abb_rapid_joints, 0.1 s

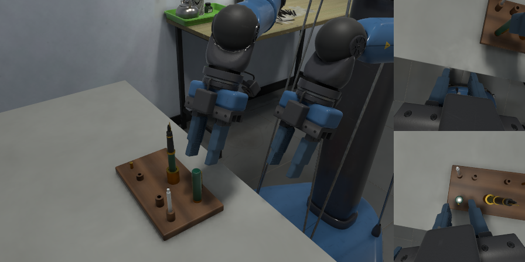R joints -35 12 87 -9 -74 20, 524 54 117, 41 11 -90, 26 -97 0, 34. L joints -14 -17 114 -6 -73 13, 414 153 99, 41 -1 -91, -3 -100 0, 36. Torso joints 754. Base. Camera 805 441 473, -48 -69 -54, -81 59 -3
T_ROB_R: MoveAbsJ [-34.9,11.5,86.7,-8.6,-74.4,20.5], vmax, fine, tool0;
T_ROB_R: g_MoveTo 33.6;
T_ROB_L: MoveAbsJ [-14.2,-16.9,114.1,-5.6,-73.3,13.0], vmax, fine, tool0;
T_ROB_L: g_MoveTo 36.3;
Set_torso [753.5];
Set_base [0.0,0.0,0.0];

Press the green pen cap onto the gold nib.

T_ROB_R: MoveAbsJ [-34.7,12.1,85.0,-8.5,-73.2,20.6], vmax, fine, tool0;
T_ROB_L: MoveAbsJ [-14.2,-16.9,114.0,-5.6,-73.3,12.9], vmax, fine, tool0;
Set_base [-0.1,0.0,0.0];
